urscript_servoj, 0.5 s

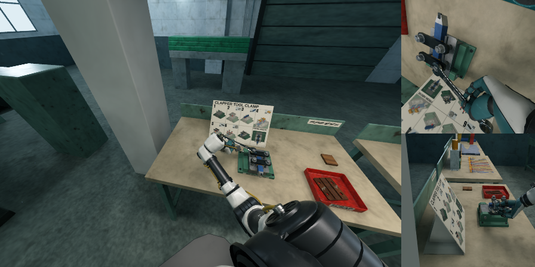R joints 13 18 91 -26 -88 -126, 451 -518 1015, 43 -90 -11, -21 2 -98, 0, tips 21 43 122, 23 60 125, 4 53 121, -10 40 66, -21 39 60. Torso joints 456. Base. Camera 63 -50 1568, 65 -41 -65, -53 -85 0
servoj([0.2322, 0.3176, 1.5895, -0.4624, -1.5324, -2.1970])
rq_move(255)
set_thumb([0.021, 0.043, 0.122])
set_index([0.023, 0.060, 0.125])
set_middle([0.004, 0.053, 0.121])
set_ring([-0.010, 0.040, 0.066])
set_little([-0.021, 0.039, 0.060])
set_torso([0.456])
set_base([0.000, 0.000, 0.0000])

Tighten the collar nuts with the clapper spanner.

servoj([0.4330, 0.3062, 1.2897, -0.5328, -1.5744, -2.0303])
set_thumb([0.021, 0.067, 0.109])
set_index([0.021, 0.046, 0.119])
set_middle([0.005, 0.047, 0.117])
set_ring([-0.010, 0.040, 0.067])
set_base([0.000, 0.000, 0.0002])
